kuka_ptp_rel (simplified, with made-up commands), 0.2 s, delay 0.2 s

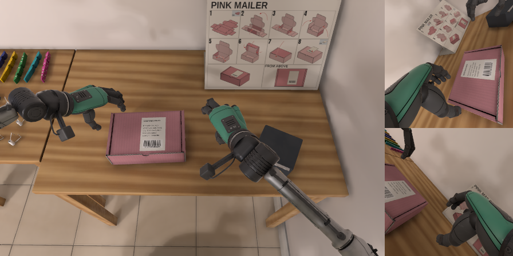R joints 51 65 -50 116 38 -37 35, 583 -197 164, 42 12 -90, 82 37 43, 70, tips 15 4 124, 23 89 126, 6 89 125, -10 40 66, -22 39 60. L joints 101 45 -100 89 97 -35 -7, 615 95 154, 10 -13 -99, -67 72 -16, 70, tips 15 -4 125, 21 -89 126, 4 -90 125, -12 -90 122, -27 -89 109. Torso joints 221. Base. Camera 228 -143 781, 49 0 -87, 0 -100 0

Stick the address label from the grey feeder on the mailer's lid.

R: PTP_REL {A1 0.21, A2 0.01, A3 0.04, A4 0.01, A5 0.25, A6 -0.12, A7 -0.14}
L: PTP_REL {A1 0.97, A2 5.52, A3 0.34, A4 2.52, A5 1.71, A6 -3.07, A7 -1.62}
L: GRIP(70.6)
SET_torso({t1 -1.2})
